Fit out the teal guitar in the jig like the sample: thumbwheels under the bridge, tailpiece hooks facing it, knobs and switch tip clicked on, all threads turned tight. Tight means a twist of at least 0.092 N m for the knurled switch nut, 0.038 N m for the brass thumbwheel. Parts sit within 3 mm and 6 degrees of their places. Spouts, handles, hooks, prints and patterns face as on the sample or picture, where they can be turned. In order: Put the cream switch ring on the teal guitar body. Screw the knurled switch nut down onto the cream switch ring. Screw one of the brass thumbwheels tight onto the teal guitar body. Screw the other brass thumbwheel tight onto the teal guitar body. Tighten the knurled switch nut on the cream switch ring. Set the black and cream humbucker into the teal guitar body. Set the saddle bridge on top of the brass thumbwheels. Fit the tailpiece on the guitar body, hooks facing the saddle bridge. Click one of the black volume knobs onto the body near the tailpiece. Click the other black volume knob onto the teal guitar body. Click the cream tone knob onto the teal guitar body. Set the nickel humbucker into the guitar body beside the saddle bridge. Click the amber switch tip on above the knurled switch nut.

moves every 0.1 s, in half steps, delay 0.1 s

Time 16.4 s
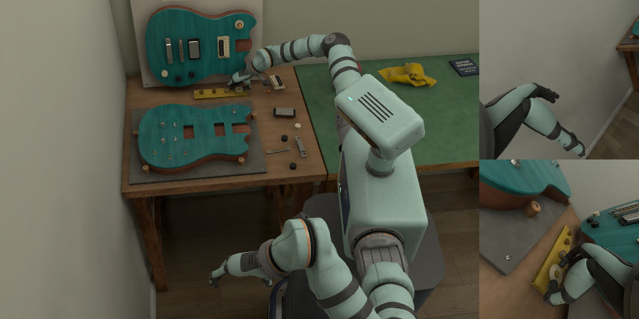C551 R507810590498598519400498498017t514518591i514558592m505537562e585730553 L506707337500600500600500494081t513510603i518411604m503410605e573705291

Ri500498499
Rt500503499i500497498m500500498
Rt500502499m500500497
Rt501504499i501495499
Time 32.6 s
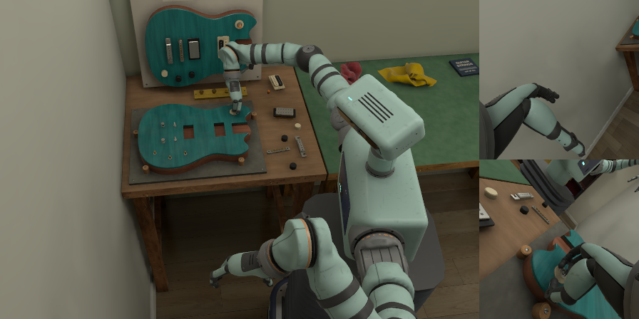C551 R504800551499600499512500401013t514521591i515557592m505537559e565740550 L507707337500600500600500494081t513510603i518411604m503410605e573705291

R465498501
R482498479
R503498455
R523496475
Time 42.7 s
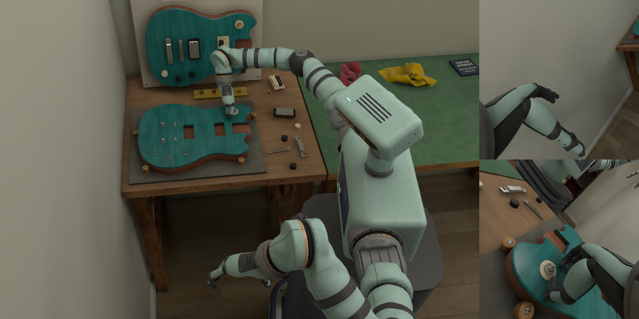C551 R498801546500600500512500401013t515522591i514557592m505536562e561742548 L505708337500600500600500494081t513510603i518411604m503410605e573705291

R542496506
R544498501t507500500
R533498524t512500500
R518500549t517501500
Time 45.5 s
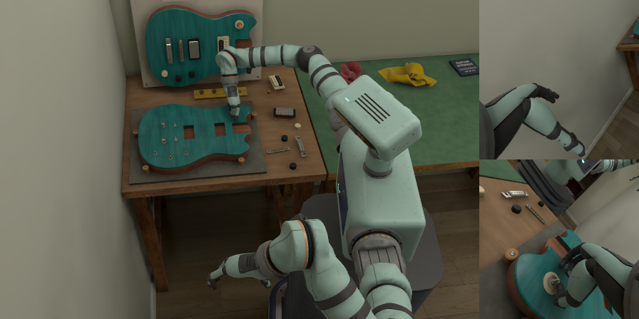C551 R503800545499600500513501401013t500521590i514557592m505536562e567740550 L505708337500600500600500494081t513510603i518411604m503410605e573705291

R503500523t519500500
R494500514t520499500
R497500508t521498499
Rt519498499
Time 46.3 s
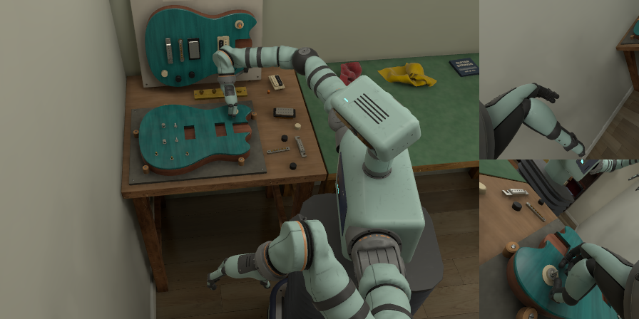C551 R500800547500600500513500401010t510524589i514557592m505536562e563741549 L505708337500600500600500494081t513510603i518411604m503410605e573705291

R517498514t505498502i501495500
Rt505498501i501495500
Ri500495500
Ri500495500
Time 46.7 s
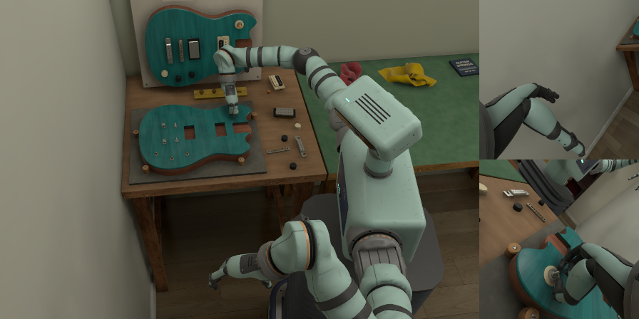C551 R501800547499600500513500401005t507526589i515552592m505536562e563741549 L506707337500600500600500494081t513510603i518411604m503410605e573705291

Ri500495500
Ri501495500
R511498508500506500500i501495500
R511498508500532500500t508498501i501498499
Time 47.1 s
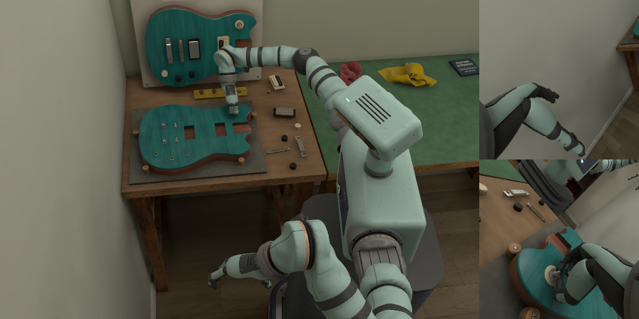C551 R501800547500600500513500401003t507526589i515547592m505536562e563741549 L506708337500600500600500494081t513510603i518411604m503410605e573705291

R510498510500562500500t508503499i501495496m500500498
R511498511500574500500t508506498i501493494m500500497
R513498510500572500500t508506498i501492495e559486514
R514498508499546501500t509507498i502490495m500500497
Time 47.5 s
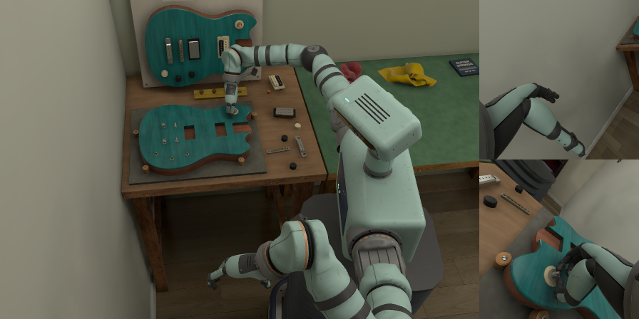C551 R501800548500600501476501403000t506528588i516545591m505536561e572740552 L506708337500600500600500494081t513510603i518411604m503410605e573705291

R514496506t510507498i502489495m500500497
hold
Rt510506497m500500497
R514500506500506500500
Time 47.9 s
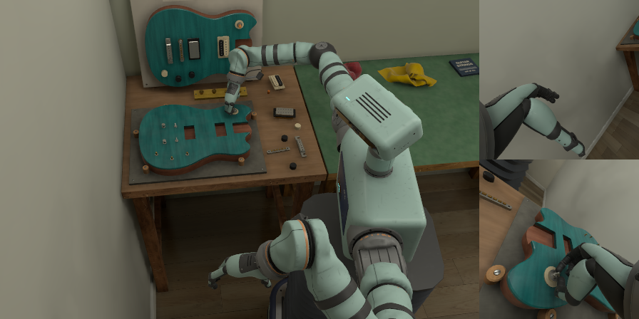C551 R501800548500600500457500410000t505530589i516545592m505536557e577738552 L506708337500600500600500494081t513510603i518411604m503410605e573705291

R516500507501532499500
R517500508501560499500m500500498
R517500508500572500500
R516498507499570501500
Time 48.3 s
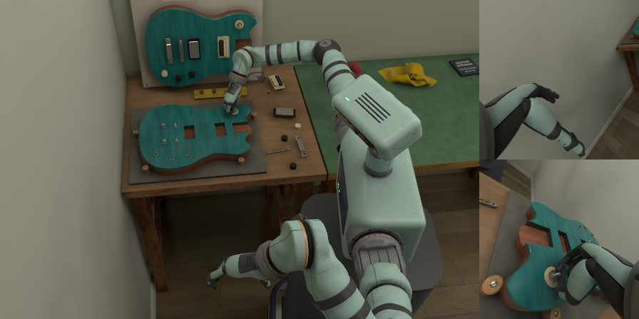C551 R501800548501600501437501422000t505532589i516545592m506537555e582735553 L506708337500600500600500494081t513510603i518411604m503410605e573705291

R517498506499544501500m500501499
hold
hold
hold
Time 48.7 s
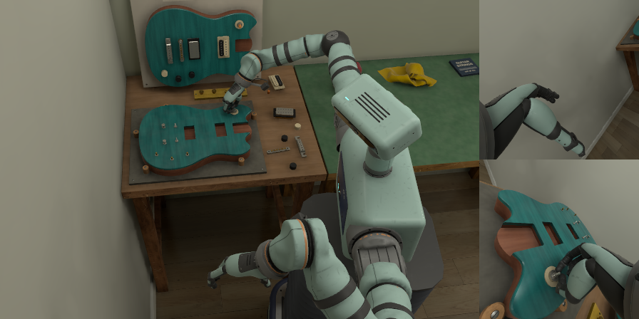C551 R500800549500600500415500447000t506535588i516545592m506537553e586727553 L506708337500600500600500494081t513510603i518411604m503410605e573705291

hold
R508498500t507501499m500500499
R501498496503498500500t507498501i501495496m500500501
R501496496501486501500t505492502i499506499m500500505
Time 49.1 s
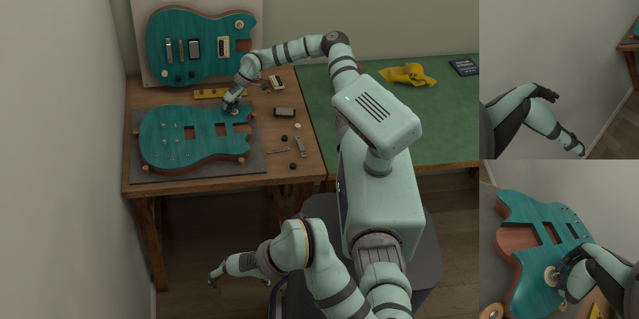C551 R500800549500600500415500447000t507534588i516544592m506537553e586728553 L506707337500600500600500494081t513510603i518411604m503410605e573705291

R504498496500474500500t504488502i498514499m500499509
R506498494500468500500t507487502i498516500
R506496492500468500500t506485504i498511501
R507496493500468500500t508486503i499504500
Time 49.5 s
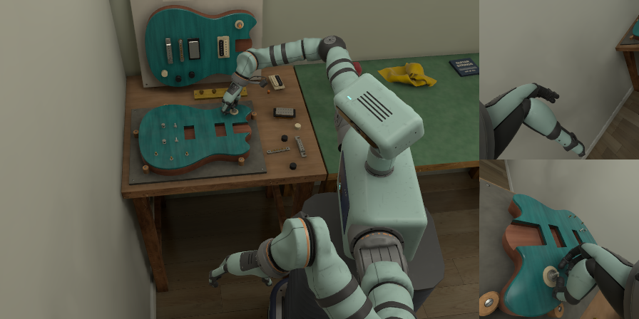C551 R499800548500600500427500431007t507527588i515557591m506536561e583733553 L506707338500600500600500494081t513510603i518411604m503410605e573705291

R511498494500466500500t510488503
R513498496500466500500t511490502
R508496497501468501500t510496500
R503498497500468500500t501503500
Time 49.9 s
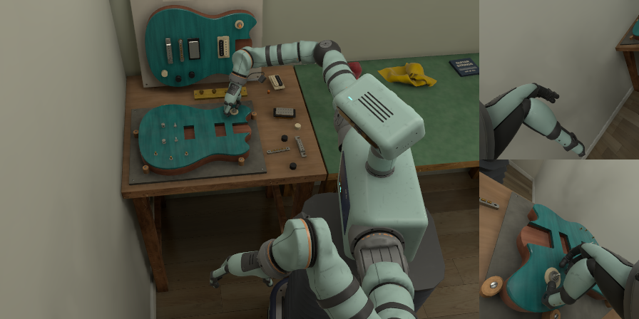C551 R501800547500600500447500415021t517514591i514559591m505536562e579737553 L507707337500600500600500494081t513510603i518411604m503410605e573705291

R499498496500468500500t497505499
R499498496500468500500t495506499
R503496497501468499500
R506496497500468500500t497504500
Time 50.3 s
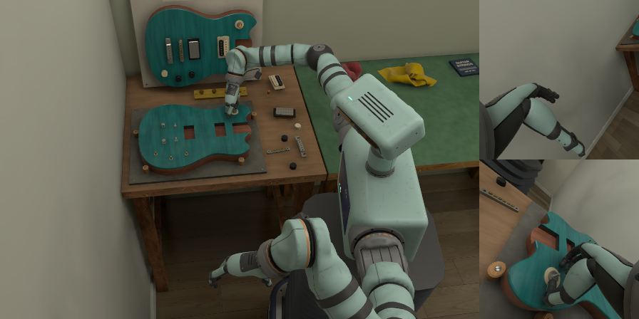C551 R501800547500600500470500405018t515517591i514559591m505536562e574740552 L506707337500600500600500494081t513510603i518411604m503410605e573705291

R506496497500468500500t498504500
R506498497500466500500
R506498500500466500500
R506498503501468499500t499503499
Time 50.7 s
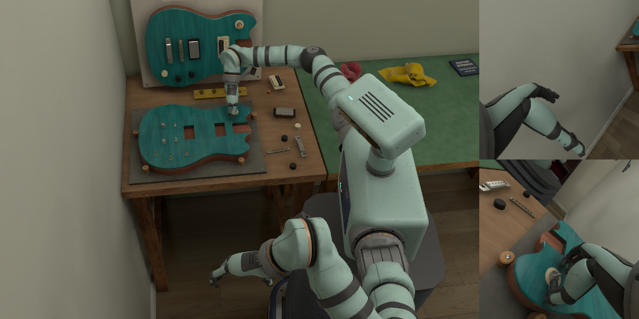C551 R502800547499600500495500400016t514519591i514559591m505536562e568742551 L507707337500600500600500494081t513510603i518411604m503410605e573705291

R507498504501470499500
R506496506500482500500
R504496504501494501500t500501500
R506498503t501499501
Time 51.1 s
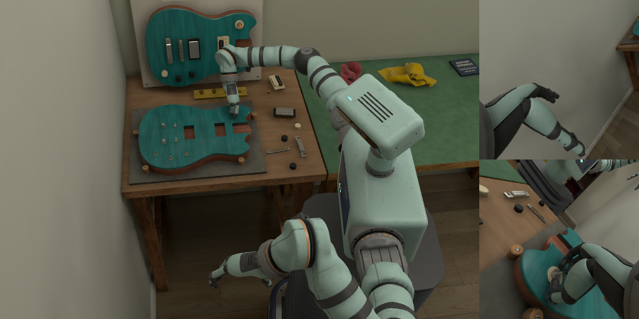C551 R502800548500600500512500401013t513522590i514559591m505536562e564742549 L506707337500600500600500494081t513510603i518411604m503410605e573705291

hold
hold
hold
Rt500499500
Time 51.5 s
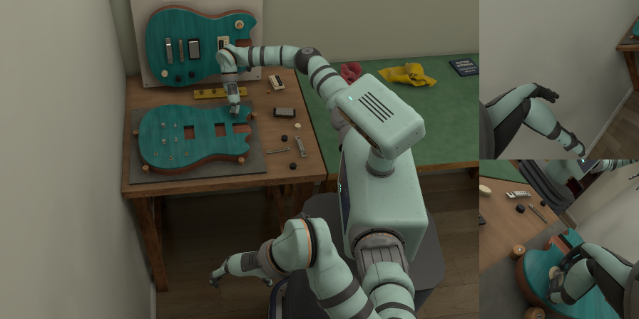C551 R503800548499600500512500401014t514521591i514559591m505536562e564741549 L507707337500600500600500494081t513510603i518411604m503410605e573705291

hold
R501496499
R499496499
hold
R501498499
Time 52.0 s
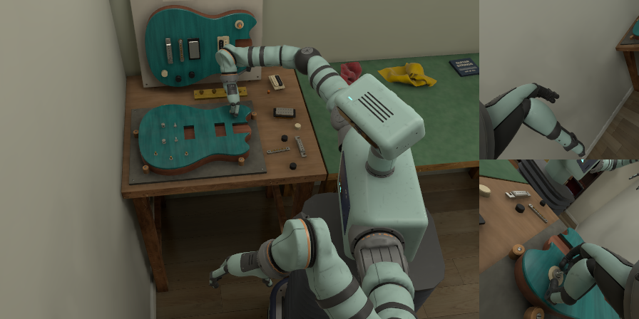C551 R502800548499600500512500401015t514520591i514559591m505536562e564742549 L507707337500600500600500494081t513510603i518411604m503410605e573705291

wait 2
R503498500t501505500i501496501
R503500500
Ri501495500
Ri500495500
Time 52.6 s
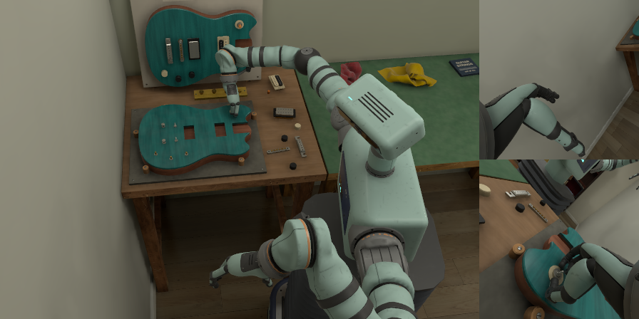C551 R502801548499600500512500401011t514523591i515557592m505536562e564742549 L507707337500600500600500494081t513510603i518411604m503410605e573705291

Rt499497500i500495500
Ri500495500
Rt500497500i501495501
R501498499500504500500t500502499i500499499
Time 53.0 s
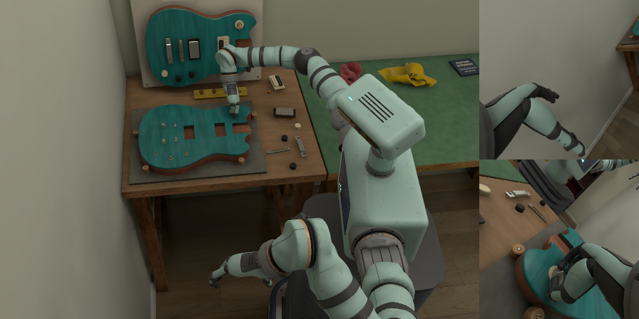C551 R502801548500600500512500401009t514523591i515552591m506536562e564742549 L507707337500600500600500494081t513510603i518411604m503410605e573705291

R501500501500532500500t501507498i501496498m500500498
R501500504500560500500t501510496i501493495m500500497
R503498503500572500500
R501498501499570501500t502509497i502490496m500500497
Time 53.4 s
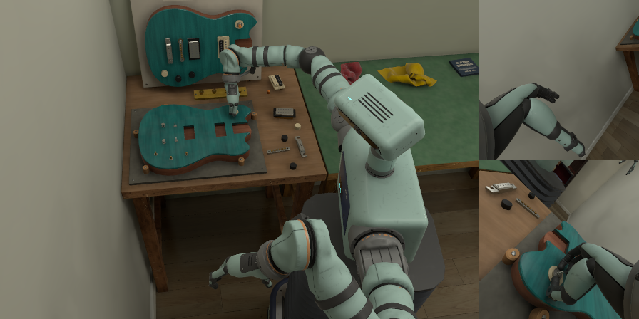C551 R502801548500600501489501401006t514525590i515551591m506537560e569741551 L506707337500600500600500494081t513510603i518411604m503410605e573705291

R501498501499544501500i502490496m500500497
hold
Rt504509496m500500497
R500500500
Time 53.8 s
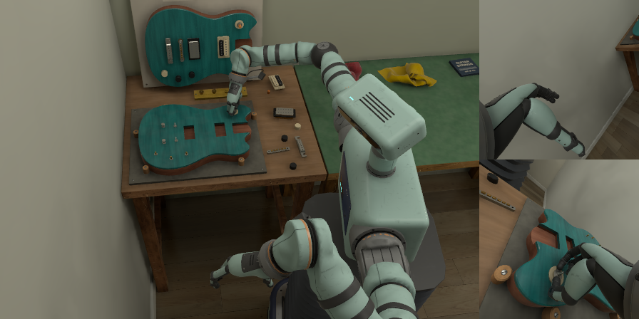C551 R502800548500600500457500410006t512525590i516551592m506537557e577739552 L507707337500600500600500494081t513510603i518411604m503410605e573705291

R500500500500504500500
R501500501500522500500m500500498
R501500501500538500500
R503500500500530500500
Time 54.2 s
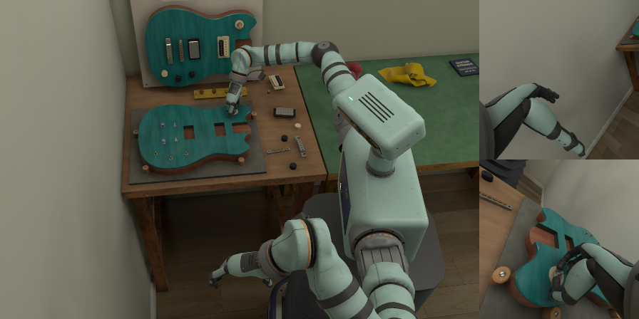C551 R502800548500600500451500413006t512525590i516551592m506537555e579738553 L507707337500600500600500494081t513510603i518411604m503410605e573705291

hold
Rt505509496m500501499
hold
R501500501500506500500
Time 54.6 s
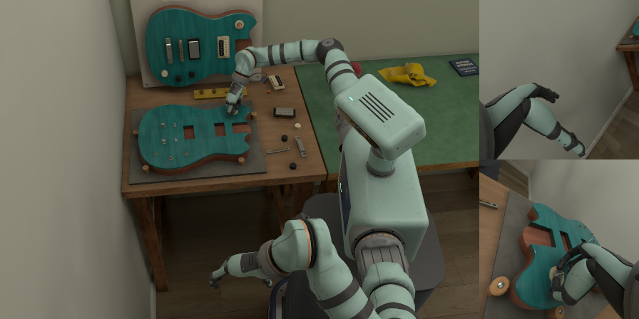C551 R502800548500600500440501420006t512525590i516551592m506537553e581735553 L507707337500600500600500494081t513510603i518411604m503410605e573705291

R501500501500534500500
R501500501500558500500
R501500504499542501500
R501500504499516501500
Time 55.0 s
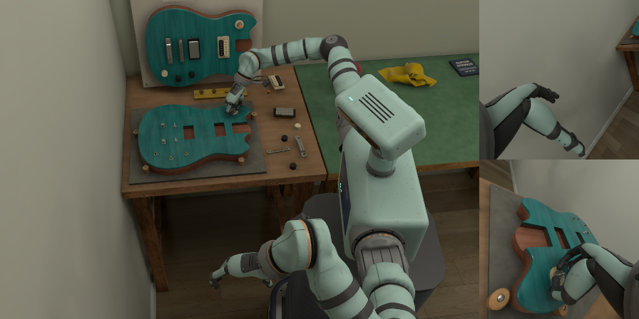C551 R502800548501600501423501436006t513525590i516551592m506538553e585731553 L507707337500600500600500494081t513510603i518411604m503410605e573705291

hold
hold
R501498504t501506498i500493497
R501496501t500502499i500498499
R501494501t500499500i500501500
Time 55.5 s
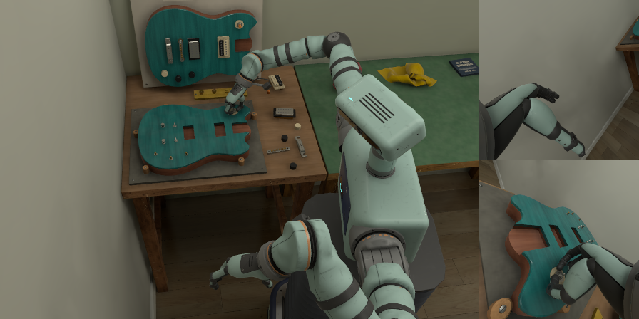C551 R502800548500600500419500441005t516526590i516550592m506538553e586729553 L507707337500600500600500494081t513510603i518411604m503410605e573705291

R501490501t500498500
R501478501t499497500i500502500
R503464500t499496500i500503500
R503448497t499495501i499507500m500499503
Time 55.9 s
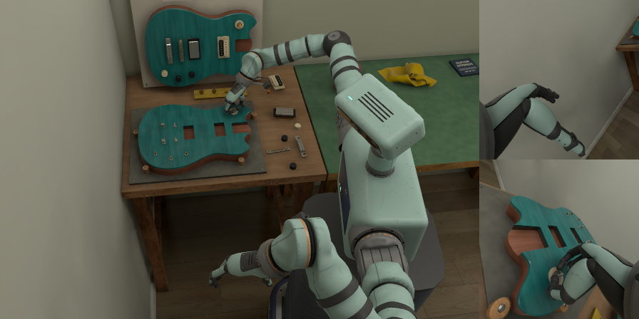C551 R502799548500600500419500441007t516525590i516551592m506538553e586727553 L506707337500600500600500494081t513510603i518411604m503410605e573705291

R503434497t499497500m500499506
R503422497m500499507
R501416499i499502500
R501422499m500500504
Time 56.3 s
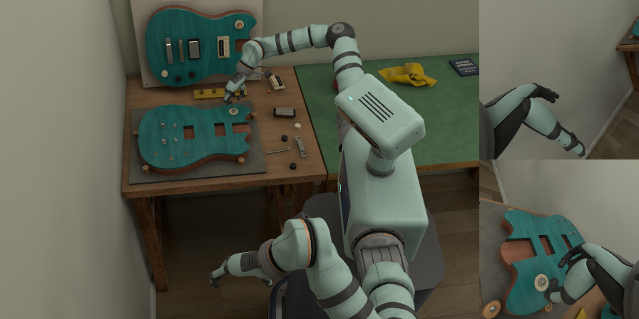C551 R502785548500600500419500441014t514521590i515558592m506536558e587717550 L507707337500600500600500494081t513510603i518411604m503410605e573705291

R504436499500500500500
R504462499m500500502
hold
hold
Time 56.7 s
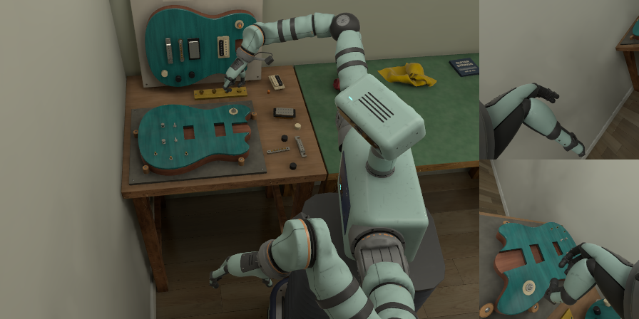C551 R502772548500600500419500441014t514521590i514558592m506536562e588708547 L507707337500600500600500494081t513510603i518411604m503410605e573705291

hold
hold
hold
R499496499500500503500
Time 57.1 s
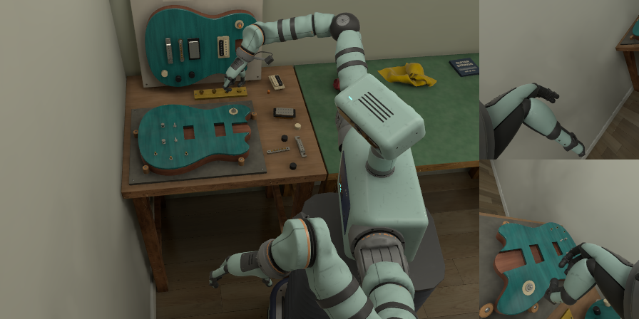C551 R502772548500600500419500441014t514521590i514558592m506536562e587708547 L506707337500600500600500494081t513510603i518411604m503410605e573705291

R487490499499500510500
R473484496496500521500
R459478499496500533500
R446468503496504541500
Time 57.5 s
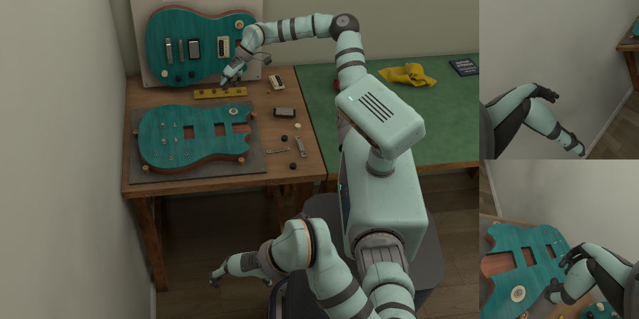C551 R497770547489599498420490441014t514521590i514558592m506536562e587709548 L507707337500600500600500494081t513510603i518411604m503410605e573705291

R436460510497510548500
R429454520500516554500
R427452534503526554500
R431454550507536549500
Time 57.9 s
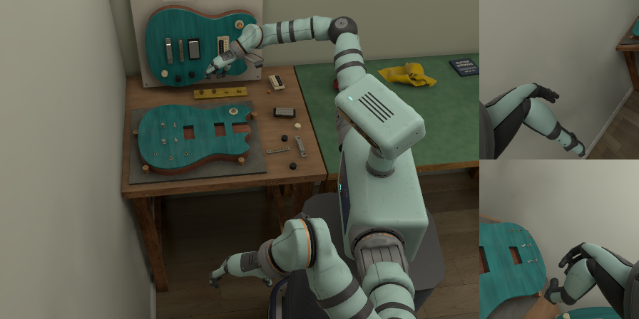C551 R481761551454589500424460449014t514521590i514558592m506536562e587713549 L507707337500600500600500494081t513510603i518411604m503410605e573705291

R438460562510544541500e484524507
R451476572510548527500e479518504
R468494572510552513500
R486510568508550494500
